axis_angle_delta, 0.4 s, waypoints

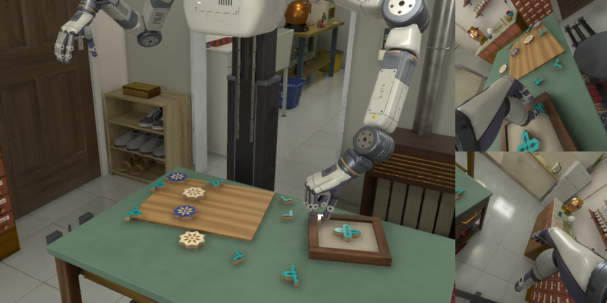R 318 -396 328, 0 0 -100, 100 0 0, 96, tips 15 -12 123, 21 106 124, 4 106 125, -13 107 122, -28 104 102. L 349 455 45, 0 0 -100, -40 92 0, 9, tips 15 -29 124, 15 -64 126, 7 -44 74, -10 -41 66, -21 -39 59. Base. Camera 1331 804 631, -78 -49 -39, -54 84 1

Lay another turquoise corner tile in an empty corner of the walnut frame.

right position: 0.0 0.0 0.0
left position: 4.1 -1.8 3.2; rotation: 0.01 0.05 1.00 8.3; gripper: 2.4; thumb: 0.1 1.0 0.0; index: 0.0 -1.0 0.0; middle: 0.0 0.0 -0.1; ring: 0.0 0.0 0.0; little: 0.0 0.0 -0.1
